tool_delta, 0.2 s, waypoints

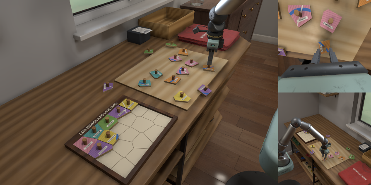R 328 498 914, 0 100 0, 35 0 94, 28. Camera 555, -3 60 80, 100 4 0

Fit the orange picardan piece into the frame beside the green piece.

R500500512
